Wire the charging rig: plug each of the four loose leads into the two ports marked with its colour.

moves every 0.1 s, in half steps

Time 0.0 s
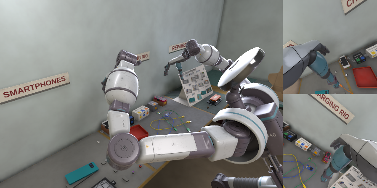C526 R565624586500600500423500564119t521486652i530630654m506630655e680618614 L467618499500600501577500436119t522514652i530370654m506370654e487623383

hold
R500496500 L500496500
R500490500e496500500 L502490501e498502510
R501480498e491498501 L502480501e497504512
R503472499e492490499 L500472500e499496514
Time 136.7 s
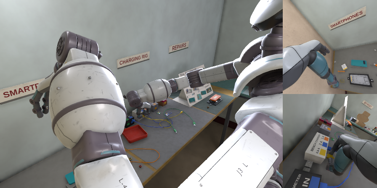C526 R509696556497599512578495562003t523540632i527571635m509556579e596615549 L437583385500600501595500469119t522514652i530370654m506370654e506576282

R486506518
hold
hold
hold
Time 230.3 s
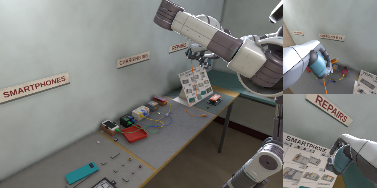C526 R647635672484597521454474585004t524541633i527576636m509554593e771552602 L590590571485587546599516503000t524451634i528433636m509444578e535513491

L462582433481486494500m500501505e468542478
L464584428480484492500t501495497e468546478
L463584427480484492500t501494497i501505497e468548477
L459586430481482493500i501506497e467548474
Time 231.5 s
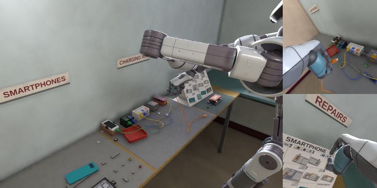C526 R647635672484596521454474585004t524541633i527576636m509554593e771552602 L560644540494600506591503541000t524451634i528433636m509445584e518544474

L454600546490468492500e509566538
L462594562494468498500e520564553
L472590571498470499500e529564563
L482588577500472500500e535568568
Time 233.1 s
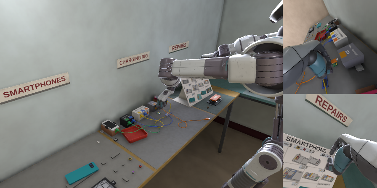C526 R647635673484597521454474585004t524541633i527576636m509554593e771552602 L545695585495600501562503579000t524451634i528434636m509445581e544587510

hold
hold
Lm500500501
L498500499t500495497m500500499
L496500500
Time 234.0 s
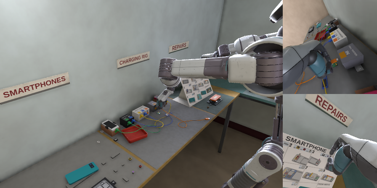C526 R647635673484597521454474585004t524541633i527576636m509554593e771552602 L545695585494600501562502578000t524451634i528433636m509445580e543586510

L496502505
L492502510501502503500
L487500512
L489500511502500501500
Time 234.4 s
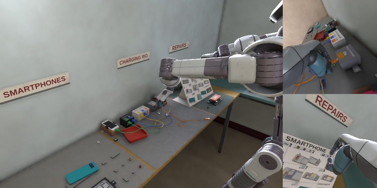C526 R647635673484597521454474585004t524541633i527576636m509554593e771552602 L543695587493600502563503578000t524451634i528433636m509445580e544587511

L490500509
Li501505497
Lt502494497i501506497m500499499
Lt502493496i501507496
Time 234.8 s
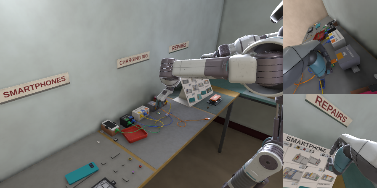C526 R648635672484596521454474585004t524541633i527576636m509554593e771552602 L543695587493600503562502578000t523450634i528433636m509444579e544587511

Lt502492496i501508496
Lt502491495i501509495
L495500502i502509495
L501500498
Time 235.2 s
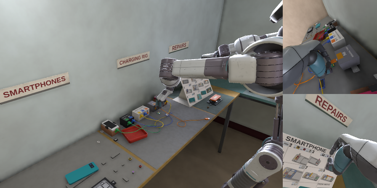C526 R647635672484596521454474585004t524541633i527576636m509554593e771552602 L543695587492600503562502578000t523450634i527433636m509444579e544587511

L507500494
L511502489t502494497i501506497m500501501
L511502489t501496498i500504498m500501503
Lm500501503
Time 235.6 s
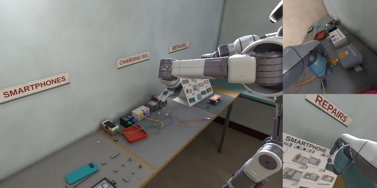C526 R647635673484597521454474585004t524541633i527576636m509554593e771552602 L544695585493600503562502578000t523450634i527433636m509445581e543587510

hold
hold
hold
L497500501500498500500
L497500501501496503500
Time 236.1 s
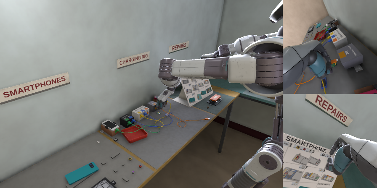C526 R647635673484597521454474585004t524541633i527576636m509554593e771552602 L544695585493600503562502578000t523450634i527433636m509445582e543587510

L495502502501494503500
L494504504501494503500
L491502507
L490500509502498501500
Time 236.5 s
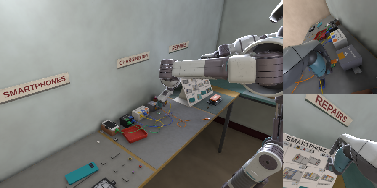C526 R647635673484597521454474585004t524541633i527576636m509554593e771552602 L543696586491600503559503581000t523450634i527433636m509445582e544588511

L490498509
L491500507
hold
L493500506m500500501
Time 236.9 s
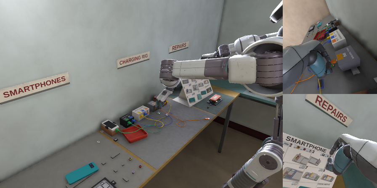C526 R647635672484596521454474585004t524541633i527576636m509554593e771552602 L542696587491600504559502581000t523450634i527433636m509445582e545588511

Lm500500502
hold
Lm500500502
L493498506
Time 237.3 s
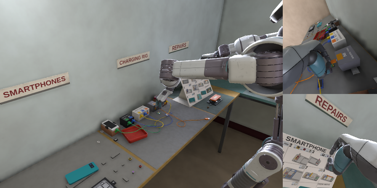C526 R647635672484596521454474585004t524541633i527576636m509554593e771552602 L542696587491600504559502581000t523450634i527433636m509445584e545588511

L492498510m500500502e503492508
L489498511
L489498511
L489496511
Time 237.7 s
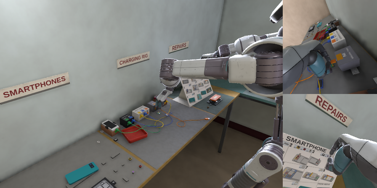C526 R648635672484596521454474585004t524541633i527576636m509554593e771552602 L542695587491599504559502581000t522449634i527432637m509445586e545588512

L489498511
hold
hold
hold
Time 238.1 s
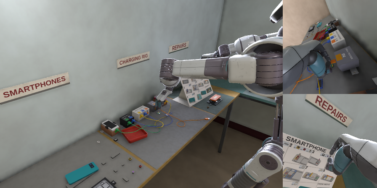C526 R647635672484596521454474585004t524541633i527576636m509554593e771552602 L541695587491600504559502581000t522448633i527432637m509445586e545588512

hold
hold
L491498512
L490498515
hold
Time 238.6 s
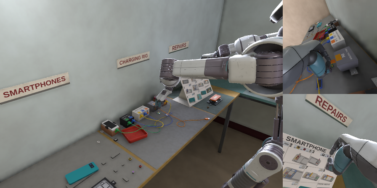C526 R647635672484596521454474585004t524541633i527576636m509554593e771552602 L541695588491600504558502581000t522447632i527431638m509445586e545588512

hold
hold
hold
hold
L496498505t502500499i501506496m500500501
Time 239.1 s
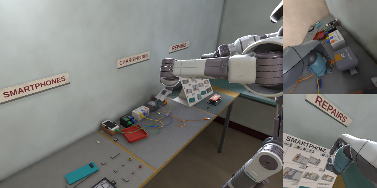C526 R648635672484596521454474585004t524541633i527576636m509554593e771552602 L541695588491600504558502581000t523447632i527431638m509445586e546588512

L499498502t502505500i501501497m500500503
Lt502510501i500495498m500501505
L501500503t501511502i499493499m500501505
Lt501510502i499493499m500500504
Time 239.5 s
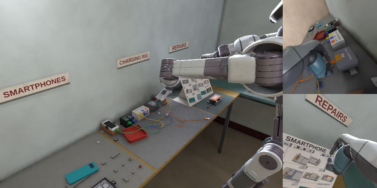C526 R647635673484597521454474585004t524541633i527576636m509554593e771552602 L541695588491599504559502581001t524457633i527426636m509446592e545588512

L503500497i499497500
L507502494t500501500i500499500
L507500494
hold
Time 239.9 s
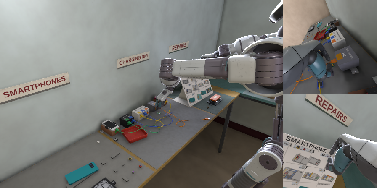C526 R647635673484597521454474585004t524541633i527576636m509554593e771552602 L542695587491599504559502581004t524460633i526424635m509446593e545588512

hold
hold
L505490498t500501500i500499500
L512478492t500505500i499495500
L527460487500508500500t500509501i499492500
